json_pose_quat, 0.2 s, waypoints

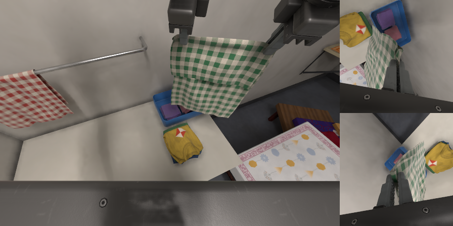R 435 -251 591, 39 -9 -92, -90 19 -40, 9. L 480 -38 591, 40 -8 -91, 89 -19 41, 3. Base. Head 0 56. Camera 122 0 758, 56 0 -83, 0 -100 0
{"right": {"position": [0.435, -0.251, 0.591], "rotation": [0.127, -0.615, 0.762, -0.159], "gripper": 0.009}, "left": {"position": [0.480, -0.038, 0.591], "rotation": [0.162, 0.761, 0.615, 0.131], "gripper": 0.003}, "base": [0.000, 0.000, 0.000], "head": [0.001, 0.977]}

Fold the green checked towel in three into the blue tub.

{"right": {"position": [0.456, -0.248, 0.582], "rotation": [0.132, -0.637, 0.744, -0.155], "gripper": 0.005}, "left": {"position": [0.489, -0.033, 0.582], "rotation": [0.154, 0.745, 0.636, 0.133], "gripper": 0.005}}
